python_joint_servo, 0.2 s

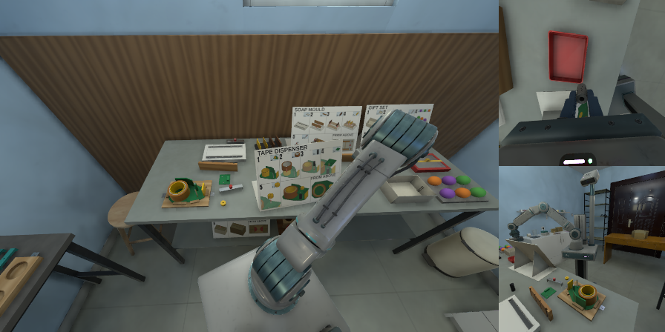R joints 79 43 12 81 -10 57 -143, 251 -562 137, -1 1 -100, -98 19 1, 20. Torso joints 519. Base. Head -25 46. Camera -4 116 732, 63 -29 -72, -42 -91 0
arm.servo_j([1.375, 0.754, 0.213, 1.418, -0.179, 1.003, -2.501])
arm.gripper.move(0.020)
torso.move(0.519)
base.move(0.000, 0.000, 0.000)
head.move(-0.437, 0.801)

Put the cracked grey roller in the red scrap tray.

arm.servo_j([1.348, 0.897, 0.191, 1.183, -0.182, 1.085, -2.471])
arm.gripper.move(0.000)
head.move(-0.440, 0.802)
